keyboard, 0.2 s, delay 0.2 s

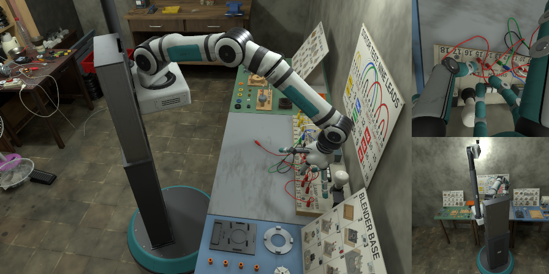R 320 862 777, -17 96 23, 81 0 59, 29, tips 0 -22 147, 113 -36 129, 13 18 146, -14 18 146, -111 -36 131. Base. Camera 1017, -5 66 75, 100 7 0

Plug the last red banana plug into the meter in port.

> a12 f4 w27 k2 e8 j2 z7 thumb 0 -2 0 middle 2 3 0 ring -2 3 -1
